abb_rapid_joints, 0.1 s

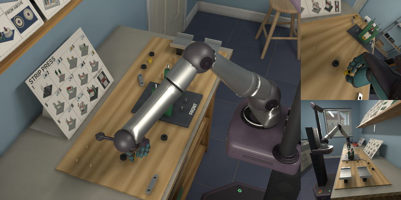R joints -39 51 13 79 -37 82 149, 457 283 65, 0 -1 -100, 10 -99 1, 13, tips 15 33 124, 21 62 125, 4 61 125, -12 57 122, -28 58 110. Torso joints 654. Base. Camera 15 1202 1237, 28 -70 -66, -93 -38 0
MoveAbsJ [-38.6,50.6,13.0,79.4,-36.7,81.9,149.1], vmax, fine, tool0;
g_MoveTo 13.0;
Set_thumb [15.3,33.1,123.9];
Set_index [21.2,61.7,125.4];
Set_middle [4.1,60.5,124.8];
Set_ring [-12.0,56.8,121.6];
Set_little [-27.7,58.1,109.6];
Set_torso [653.7];
Set_base [0.0,0.0,0.0];

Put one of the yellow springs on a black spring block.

MoveAbsJ [-33.9,41.9,12.3,89.5,-38.1,78.9,145.7], vmax, fine, tool0;
g_MoveTo 10.2;
Set_thumb [15.3,34.1,123.9];
Set_index [21.0,59.6,124.3];
Set_middle [4.1,60.6,124.8];
Set_ring [-12.0,55.8,121.6];
Set_little [-27.8,58.0,109.6];
